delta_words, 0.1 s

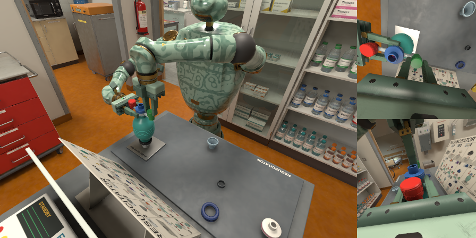R -145 420 591, 76 0 -65, -65 1 -76, 38. L -96 380 549, 1 100 0, 78 -1 -62, 29. Base. Camera 625, 1 61 79, 100 -2 0

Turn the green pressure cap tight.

R right 1 tipaway 0 close 5 L down 1 cw 24 close 1 B500500500
